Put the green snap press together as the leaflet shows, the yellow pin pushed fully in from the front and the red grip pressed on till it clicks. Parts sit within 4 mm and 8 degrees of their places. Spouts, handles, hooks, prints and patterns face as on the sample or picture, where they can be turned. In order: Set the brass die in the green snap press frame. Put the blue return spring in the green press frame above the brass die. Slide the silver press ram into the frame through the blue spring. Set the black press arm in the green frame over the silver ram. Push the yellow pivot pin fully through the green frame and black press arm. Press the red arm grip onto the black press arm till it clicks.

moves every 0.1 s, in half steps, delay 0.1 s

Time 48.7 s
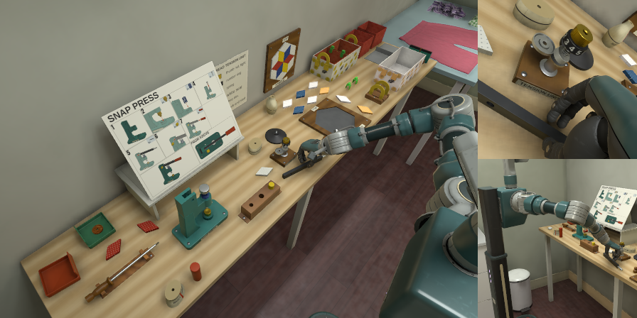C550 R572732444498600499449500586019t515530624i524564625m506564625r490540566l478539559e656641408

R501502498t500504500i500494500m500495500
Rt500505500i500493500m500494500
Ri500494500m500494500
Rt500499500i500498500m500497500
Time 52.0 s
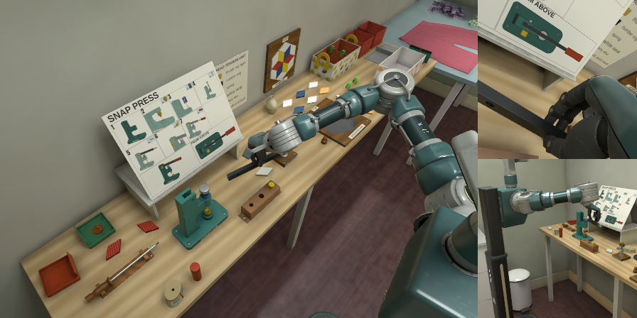C550 R518686406503600502453500588008t515534624i525557625m506557625r490543556l478542551e608625414

R415474444500502500500t503519493e406488471
R416490447e406492464
R432500461
R453502477502500501500
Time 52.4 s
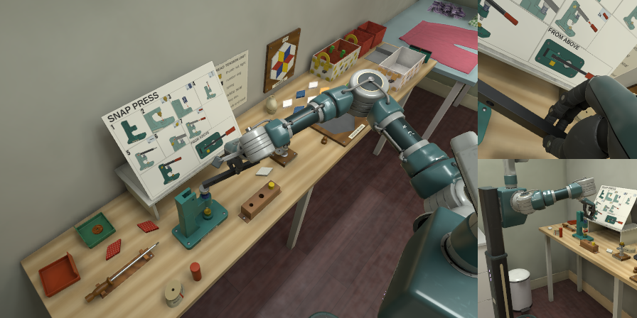C550 R500683395504600502453501588008t516534624i525557625m506557625r490543556l478542551e587621407

R478502490
R495498496
hold
hold
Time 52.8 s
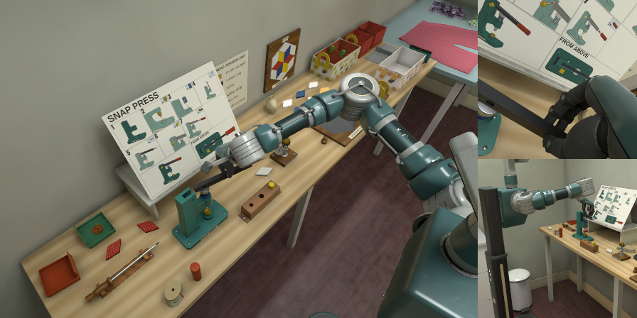C550 R496683394504600502454500589008t516534624i525557625m506557625r490543556l478542551e581622404

hold
hold
R502498496
hold
R502498496
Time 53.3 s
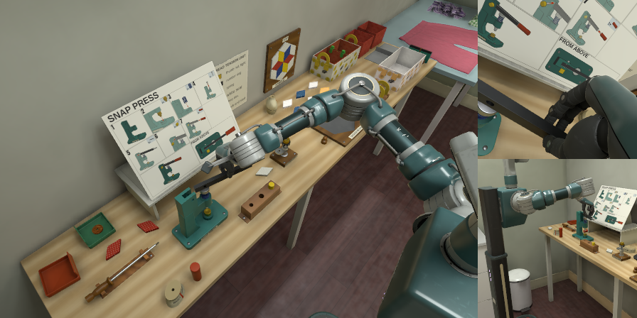C550 R496684394504600502454500589008t516534624i525557625m506557625r490543556l478542551e581622404

hold
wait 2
R495498491501502503500
R491500485500502504500
R490502482
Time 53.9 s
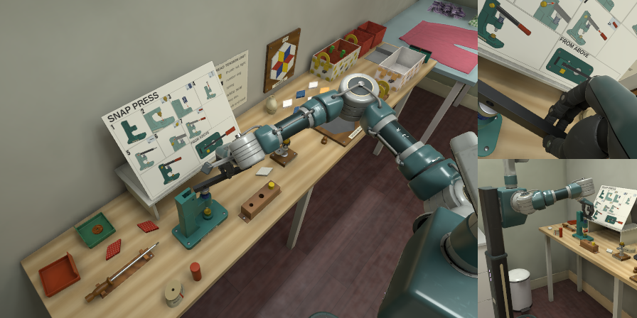C550 R495684393503600502454499589008t516534624i525557625m506557625r490543556l478542551e580622404

R493500486
R501498487
R506496487
R505496489502498501500
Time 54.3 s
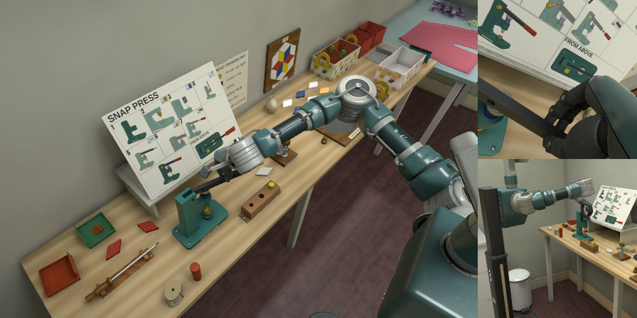C550 R495685390502600502454499589008t516534624i525557625m506557625r490543556l478542551e579623403

R501496494502494501500
R495496502500486500500
R484496510500478500500
R476498513500474500500i497489496m500493497
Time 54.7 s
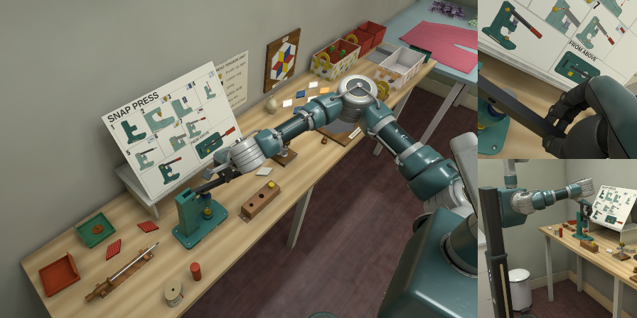C550 R494685390502600503448499585008t516534624i525557625m506557625r490543556l478542551e580623404

R474498510500472500500
R471498502500474500500
R470496498499480502500e491502496
R480496495
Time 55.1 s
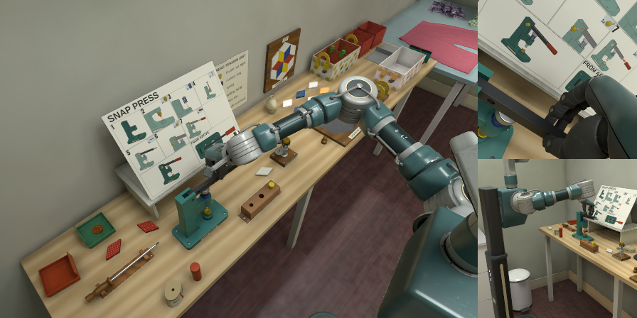C550 R488685393502600503432499574008t516534624i524557626m507557625r490543556l478542551e581624405

R495496496502498501500
hold
hold
R501496498
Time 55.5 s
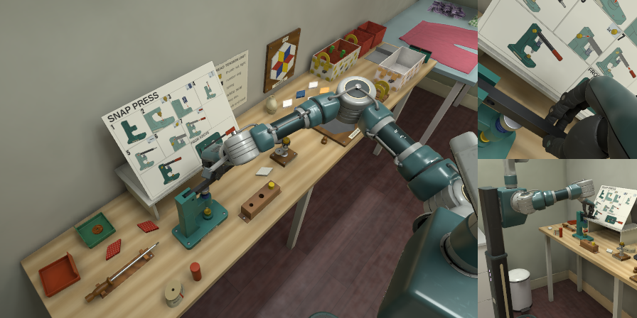C550 R486685393501600504431498572008t516534624i524557626m507557625r490543556l478542551e580624404

hold
R496496494500498500500
R491496491503494499500
R487496490
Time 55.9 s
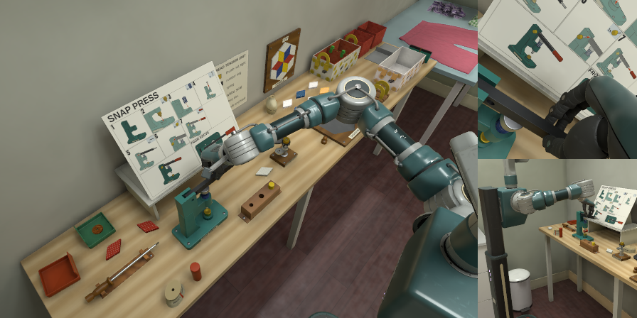C550 R485685392501600504429498571008t516534624i524557626m507557626r490543556l478542551e579624404

R488498488502496501500
R489500486
R492500488498500504500
R493500490496500505500
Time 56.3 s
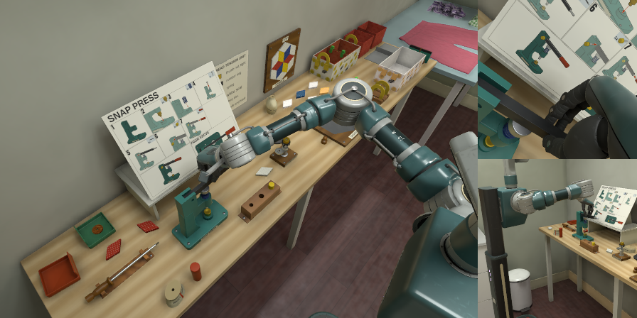C550 R483686390501600505428497569008t516534624i524557626m507557626r490543556l478542551e577625403

R495500491496500505500
R495500491495500506500
R497500492495500506500
R499500493
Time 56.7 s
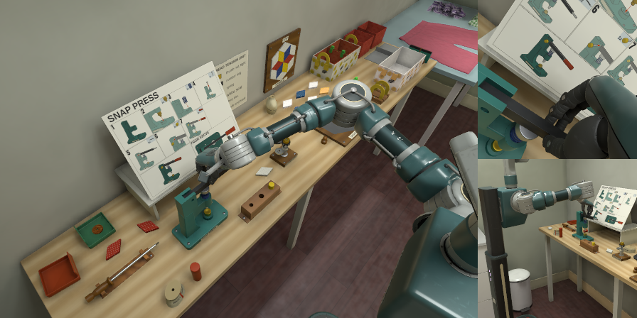C550 R481686389497600501428497570008t516534624i524557626m507557626r490543556l478542551e577626403

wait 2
R498498495t501510497i499495498m499496498
Rt501500500i501500500m500499500
Rt500499500i500501500m500501500
R499498493t500499500i500502500m500502500
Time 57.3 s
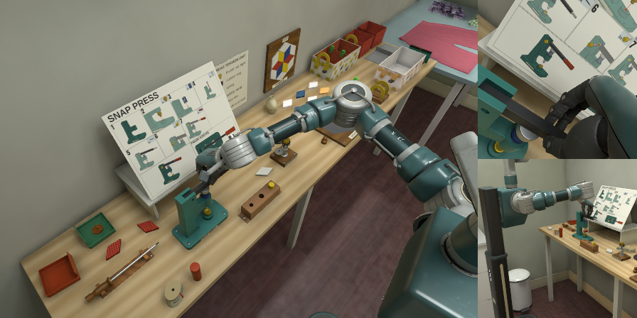C550 R481687389496600500428497570009t515533624i525557626m506558626r490543556l478542551e578627403

Rt501499500i499502500m500503500
R501496498t501498500i500503500m500503500
R503480499t500494500i500507500m500507500r500498504l500499503
R507464499t499499500i500503500m500502500r500499504
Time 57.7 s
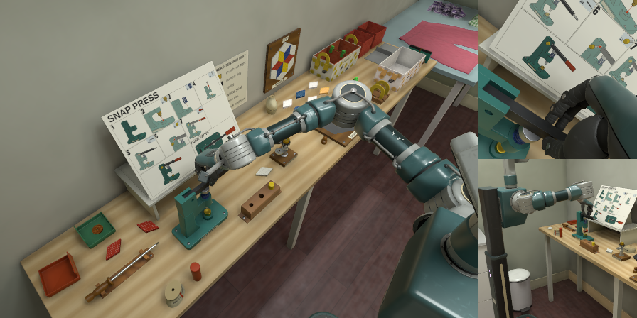C550 R481686388496600500428497569014t516531625i524560626m507561626r490543556l478542551e577627403

R528460495500496500500t499495500i499506500m500506500r500498507l501498506e526474510
R555466494500492500500i499505500m500505500l500499503
R580484499500490500500r500500503l500500503
R592504504499488497500r500500502l500500502
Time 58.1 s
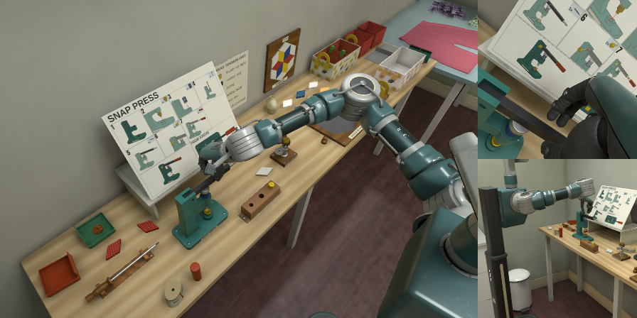C550 R487679388495600500426497567026t515526625i524567626m507567626r490540563l478540556e583622406

R593520513499486497500r500500502
R589532521501486498500e595514528
R586540523501486498500r500500502l501500501
R582542526499486497500
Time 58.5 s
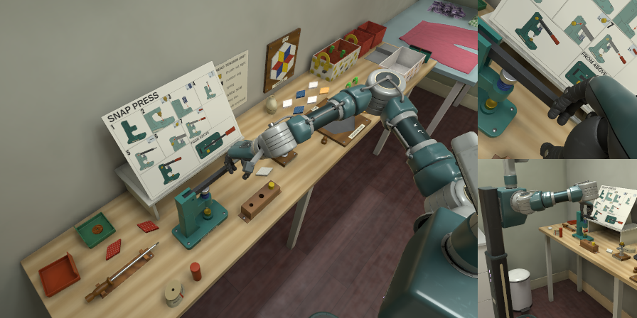C550 R507682392496600500420497560030t515525624i523569626m507569626r490541565l478540558e603624413

R578548531499486497500
R575552534499486497500l500499501
R566558539501486498500
R556566541501486498500
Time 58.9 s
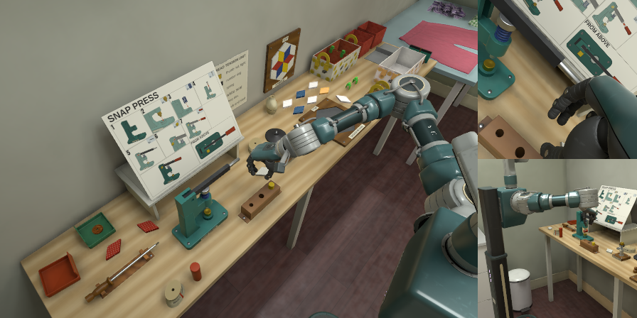C550 R524693399497600499414498551030t515525624i523569626m507569626r490541566l479539559e624631415

R541574540501488498500e548526495
R528574535500490500500e526520496
R515564520500494500500
R506546505
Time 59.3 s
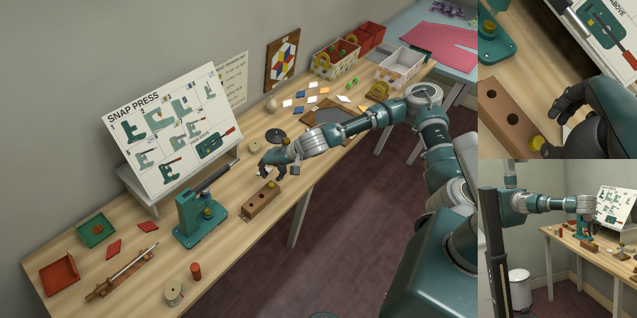C550 R533708408498600499410498543030t515525624i523569626m507569626r490540566l478539560e634636415

R501524498
hold
hold
hold
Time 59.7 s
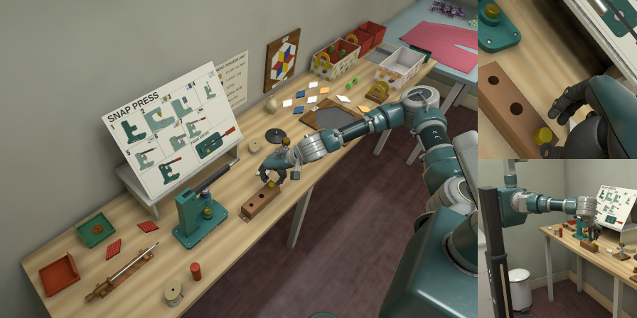C550 R534715409498600499409498542030t515525624i523569626m507569626r490540566l478539560e634639415

hold
R501512498t500501500i500499500m500499500
R501526498t500503500i500496500m500496500
R499530497t500505500i500494500m500494500
R500524496t500505500i500494500m500494500
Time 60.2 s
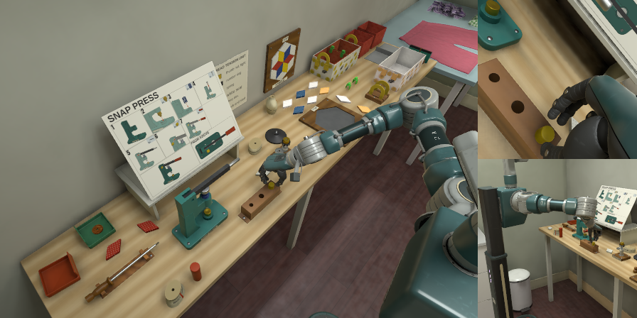C550 R534717409498600499409499542027t515526624i523568626m507568626r490540566l478539560e633640415

R502514496t500505500i500494500m500494500
Rt500504500i500494500m500494500
Rt500500499i500493499m500499499
Rt501506498i500497499m499497498r500500499
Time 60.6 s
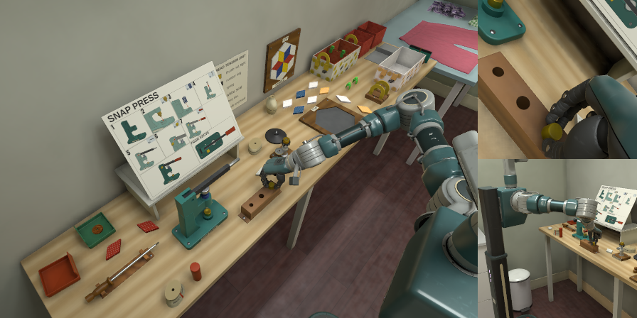C550 R534721409498600499409498542016t515530625i524560626m507561627r490540566l478539560e632641415

Rt501515496i499495498m499493497r500500497l501501498
Rt502518495i499495498m499492497
Ri499493498m500492497r500500497l501501497
Ri498492497m500491496r500500497
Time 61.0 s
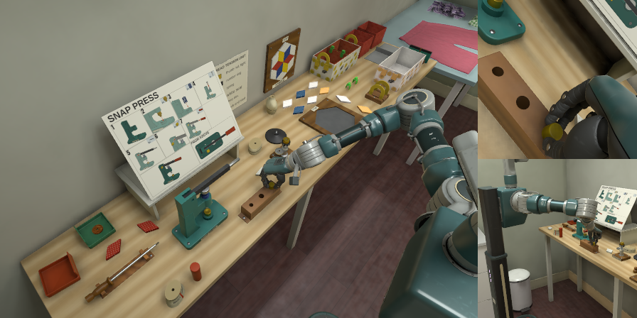C550 R534721409498600499409498542013t515532624i524559626m506561626r490541564l479540558e632641415

R499496497r500500497l500500498
R499480497r500500497l500500498
R499462497
R501442498r500501497l500501498
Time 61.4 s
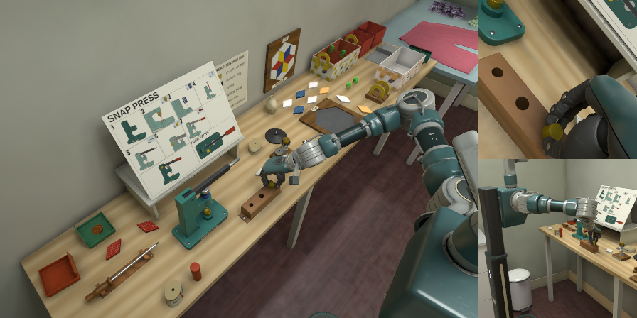C550 R534719409498600499409499542013t515532624i524559625m506561626r490540561l479540555e633641415

R498432495
R489442482508498506500r500501497l500501498e503482499
R478458466518498513500e495492502
R470472456526498520500t501515496r500501498l500501498e483508503
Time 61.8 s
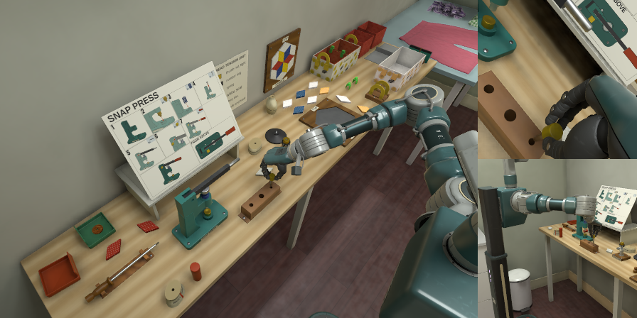C550 R533707408496600501409496542013t515532624i523559625m506561626r490541558l478541553e635637414

R466482449529496524500
R463486446529496524500t501516495r500501499
R462488448529496524500t501515495i499493498m500492497
R462488448531496525500
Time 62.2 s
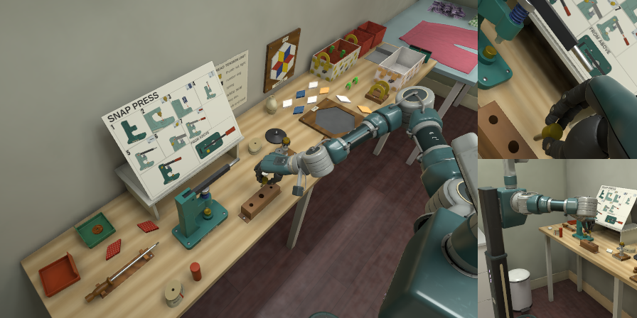C550 R525702399480596521411473537013t515532624i523559625m506560625r490542556l478542551e629640415

R462486448531496525500e443530500
R462488448531496525500t501517494i498492497m499490496
R462490448531496525500t501518494i498491497
R464490449529496524500t501519493i498491496m500489495
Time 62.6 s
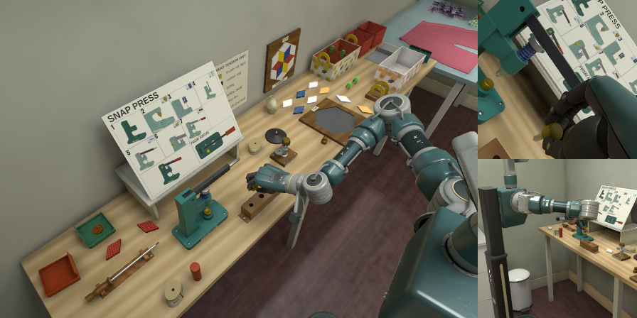C550 R517699389462584540417450526013t515532624i524559626m506561626r490543556l478542551e616647415

R463488450529496524500t501516495i499492497m500491496e433538483
R461490450531498525500t501515495i499493497e427538478
R461490450531498525500e430538475
R461490450531496525500e436538471
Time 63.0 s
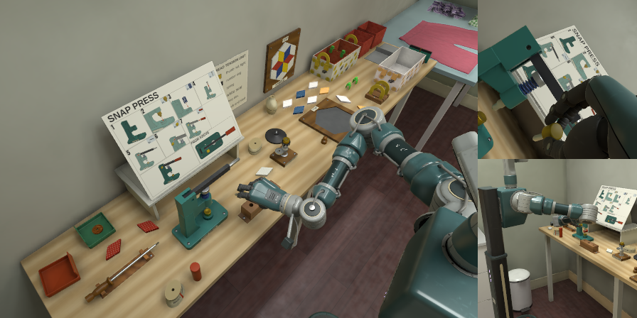C550 R507696378446562557429430509013t515532624i524558625m506561626r490543556l478542551e597659410

R463490450531496525500e437530469
R463490450529496524500e437528465
R461490450529496524500e440528462
R461492450529496524500e449532462
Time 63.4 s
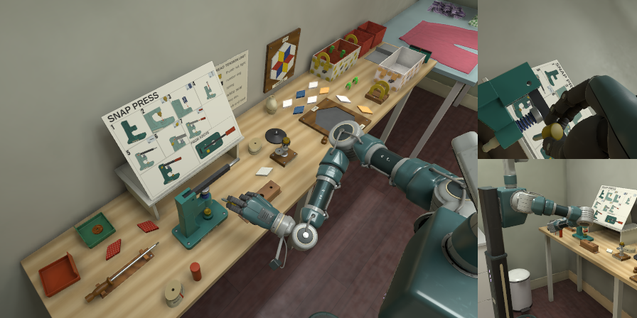C550 R499693369436540565442419493013t515532624i524558625m506561626r490543556l478542551e586664404

R461492451531496525500e461540460
R459492455531496525500e464536459
R457492463527498523500e469532462
R457494487519498515500e485526476
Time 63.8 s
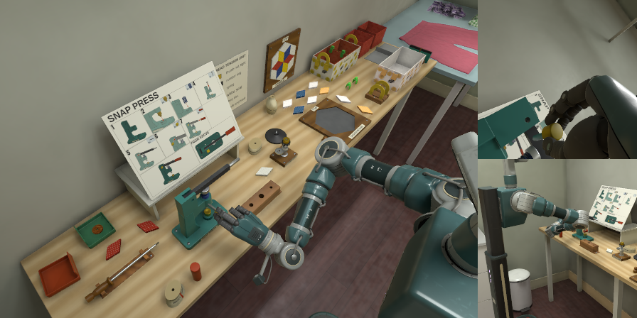C550 R490691360430513570458413473013t515532624i524558625m506561626r490543556l478542551e576671395

R463498510510498507500e495512491
R479498512t501516495i498493498
R492498503
hold
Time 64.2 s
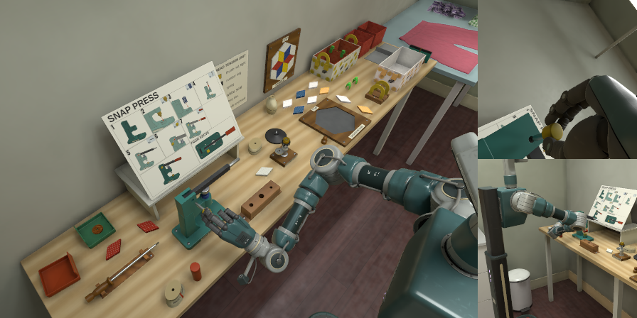C550 R482690360428501570465413465013t515532624i524558625m506561626r490543556l478542551e574675392

hold
R497500501502500501500t502518494i498491497m500490496
R491500505503502503500t502520493m500489495
R490500507
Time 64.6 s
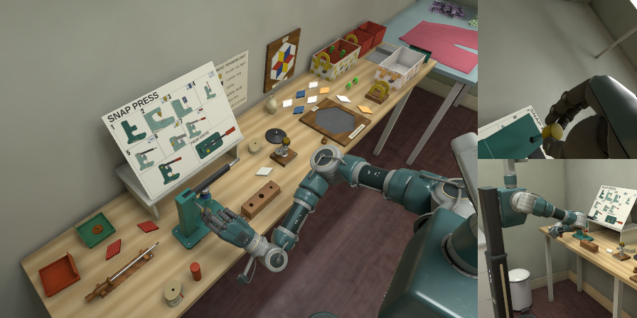C550 R482690360428500570465413465013t515532624i524558625m506561626r490543556l478542551e574674392

R491500505502500501500
R493498506
R494498504
Rt502521492i498490496
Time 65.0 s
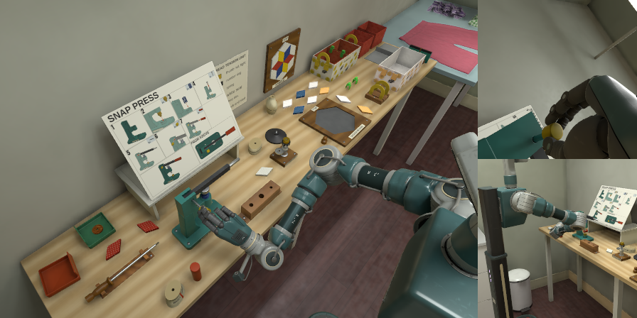C550 R480690362429499570466413464013t515532624i524558625m507561626r490543556l478542551e573675392

Rt503524491i498489495m499487494
Rt503526490i498487495m499486494
hold
R497498501
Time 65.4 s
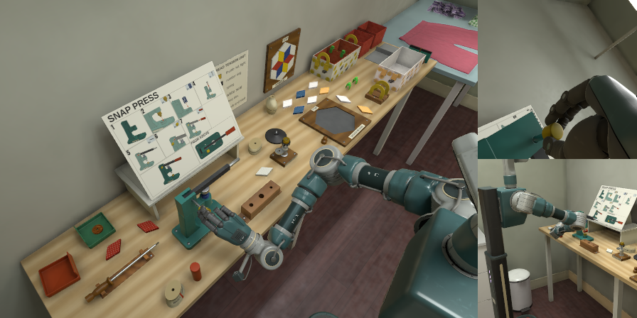C550 R479690362429499570466413464012t515532624i524558625m507560626r490543556l478542551e573675392

R496498505
R494498508
R491500511
R490500513
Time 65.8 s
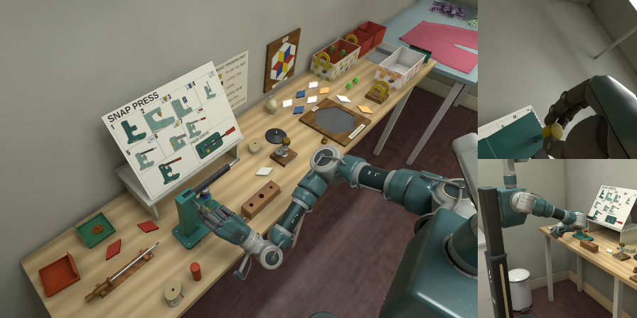C550 R479690362429499570466413464012t515532624i525558625m507560626r490543556l478542551e573674392

R490498513
R486498516
R485498518
R485498518
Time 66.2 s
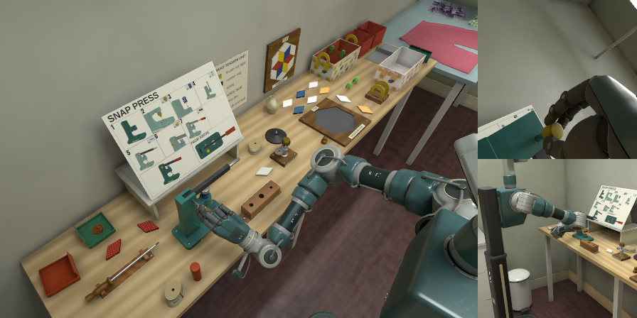C550 R478690363428499570466413464012t515533624i525558625m507560626r490543556l478542551e573674392

R485498518
R485498518
R485498518
R486500516
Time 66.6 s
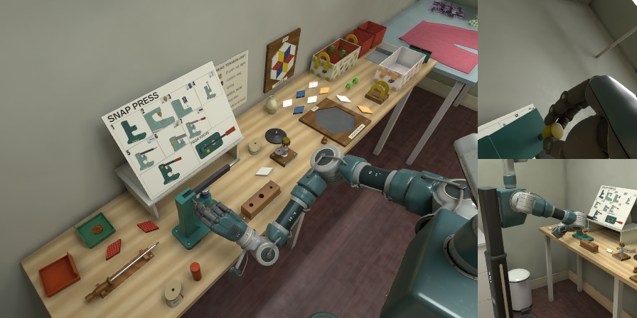C550 R476690365428499570466413464012t515533624i525557625m507560626r490543556l478542551e573674392

R486500516
R485498518
R485498518
R485498518e494490499
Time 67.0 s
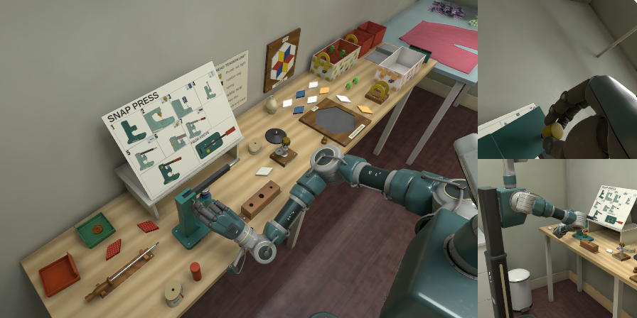C550 R475690367428499570466413464012t515533624i525557625m507560626r490543556l478542551e573674392

R484498515
R486498516
R485498518t504526489
R485498518
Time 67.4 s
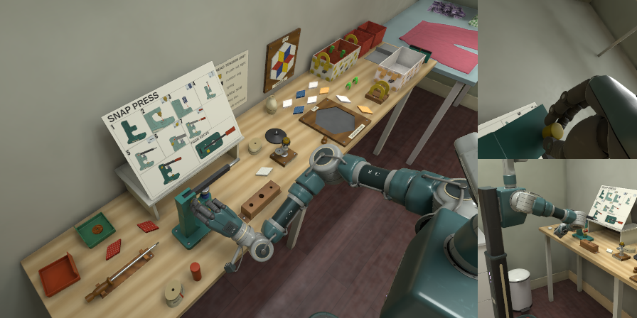C550 R473690368428499570466413464012t515533624i525557625m507560626r490543556l478542551e572673391

R486498516
R485498518
hold
R488498517
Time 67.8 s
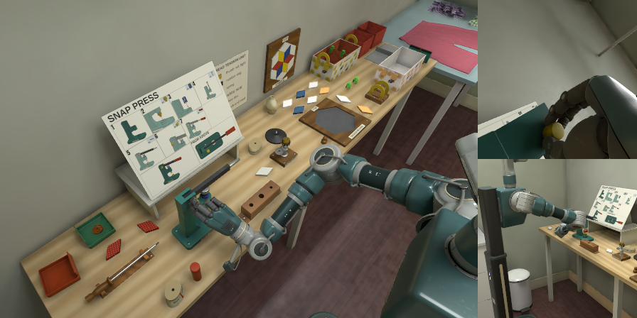C550 R472690369428499570466413464011t515532624i525557625m507560625r490543556l478542551e572673391

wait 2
R496498505
R502498495t502520494i497492497m499489496
R503498493t500507498i499497499m500496499
R503498493t500499500i501500500m500500499
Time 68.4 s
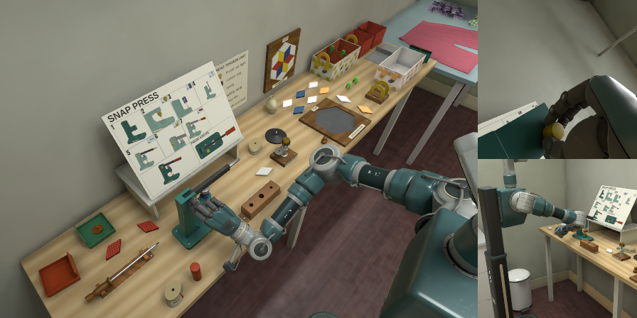C550 R472690369429499570466413464012t515532624i524558625m506561626r490543556l478542551e572673391

Ri501501500m500501500
Rt500499500i500502500m500502500
Rt500498500i499502500m500502500
R505500494t500495500i500507500m500506500r500499502l500499501
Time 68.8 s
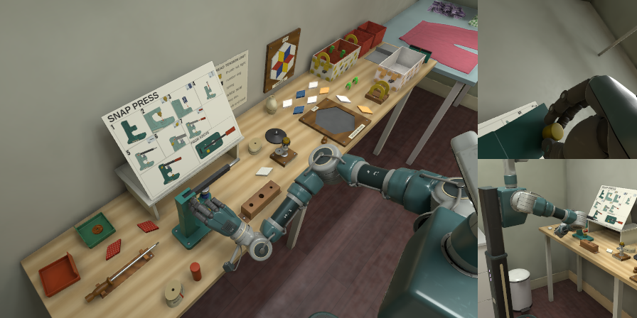C550 R473690369429499570466413464016t515530624i525559625m506563626r490543556l478542551e572673391

R514500484t500493500i500509500m500506500r500497503l500500503
R523500473498500499500t500498500i499504500m500501499r500498506l500499504e500502500
R523500464492504494500t500495500i499506500m500504499r500499504l501498506e497504497
R515500461483506490500t500494500i499507500m500507500r500500503e495510491
